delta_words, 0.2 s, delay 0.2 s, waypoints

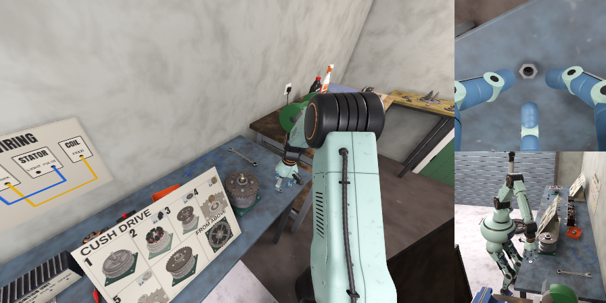R 261 632 535, 0 100 1, -98 0 19, 33, tips 0 -25 146, 21 12 147, -21 12 147. Base. Camera 1534, 0 62 78, 100 0 0

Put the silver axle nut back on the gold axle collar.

R right 2 down 35 away 1 close 10t500505500i496498500m505497500 B499500500
